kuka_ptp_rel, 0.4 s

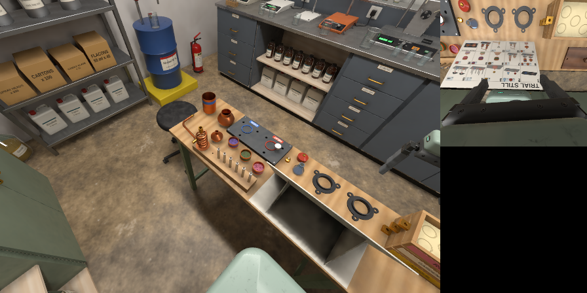R joints -14 5 -11 105 2 77 -4, 431 26 380, -12 1 -99, 11 -99 -2, 110. Torso joints 542. Base. Head 46 53. Camera -15 203 765, 42 43 -80, 71 -70 0

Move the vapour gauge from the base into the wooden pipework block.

PTP_REL {A1 -0.28, A2 0.44, A3 0.27, A4 -0.40, A5 0.11, A6 -0.01, A7 0.28}
